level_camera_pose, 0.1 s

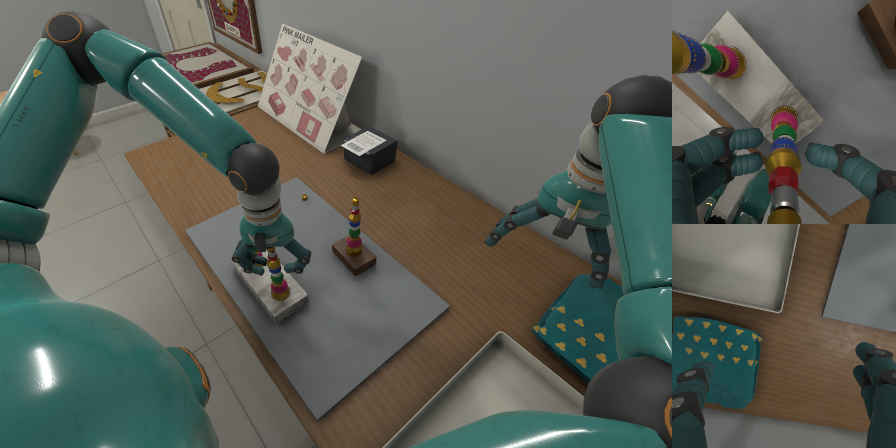R 307 418 346, -1 100 1, -80 -1 59, 126, tips 0 -75 146, 12 74 147, -12 74 147. L -123 532 411, -1 100 0, 99 1 -12, 34, tips 0 26 129, 12 -25 131, -12 -25 131. Base. Camera 642, -1 71 71, 100 2 0
R577604336499600501420499559126t500500500i500500500m500500500 L469633353499600500599501488034t500500500i500500500m500500500 B500500500

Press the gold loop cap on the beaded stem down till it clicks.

L469637353500600500599500488034
